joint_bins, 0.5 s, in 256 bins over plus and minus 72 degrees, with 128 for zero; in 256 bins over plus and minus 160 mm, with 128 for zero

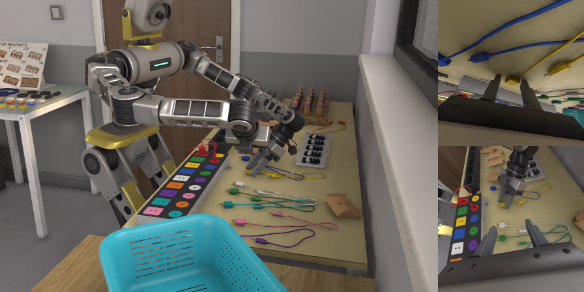R joints 80 35 -78 55 -53 87 -87, 542 -156 900, -19 71 -68, 97 26 0, 60. L joints 65 7 -69 46 -81 93 78, 468 0 766, -47 -44 -77, 69 -73 0, 42. Torso joints 330. Base. Camera 1025 -1172 1320, -47 81 -34, 86 50 0

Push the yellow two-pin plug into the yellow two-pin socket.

128 128 128 128 128 128 128 139 128 128 128 128 128 128 128 0 128 128 128 128
